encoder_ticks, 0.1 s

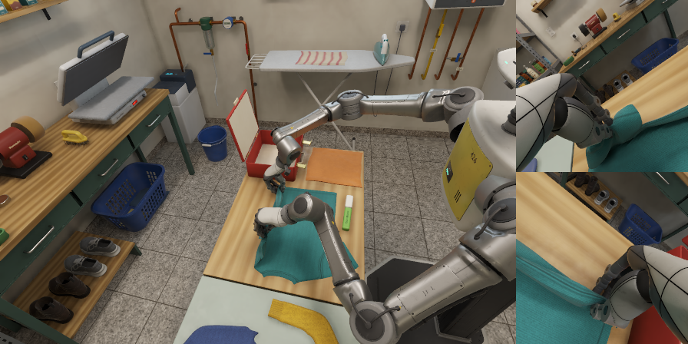R joints 67 39 -67 71 -119 68 -132, 707 -120 34, -25 0 -97, 97 0 -25, 10, tips 16 33 134, 25 62 136, 6 58 136, -11 56 131. L joints 40 35 -49 109 9 -79 64, 699 140 101, 24 0 -97, -97 0 -24, 0, tips 17 -41 135, 26 -55 136, 9 -54 136, -11 -51 132. Torso joints 711. Base. Camera 487 705 934, 25 -69 -67, -96 -25 -10
2816,2492,1284,2856,694,2818,547,10,16,33,134,25,62,136,6,58,136,-11,56,131,2506,2451,1494,3289,2152,1149,2774,0,17,-41,135,26,-55,136,9,-54,136,-11,-51,132,711,0,0,2048

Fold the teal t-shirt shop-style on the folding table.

2816,2489,1285,2846,695,2815,542,1,17,38,134,25,56,136,6,53,136,-11,51,132,2505,2451,1494,3289,2152,1149,2774,0,23,-84,112,19,-31,123,5,-39,128,-11,-52,132,711,0,0,2048
